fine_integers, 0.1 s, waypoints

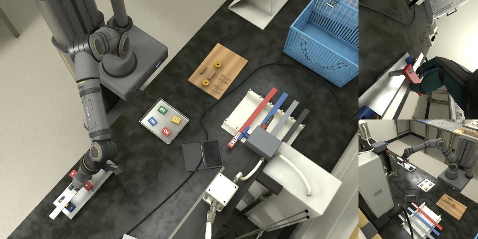R 315 -463 44, -32 -1 -95, -3 -100 2, 19, tips 12 23 104, 18 55 105, 4 56 105. Base. Camera 726 -457 1222, -23 29 -93, 79 61 0
31527,-46306,4422,30836,-563,-5078,1918,1232,2331,10402,1787,5467,10486,357,5550,10469,0,0,0

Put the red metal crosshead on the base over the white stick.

31562,-46299,3968,30839,-558,-5065,511,1300,3728,10005,1740,4560,10198,375,5152,10350,94,73,1
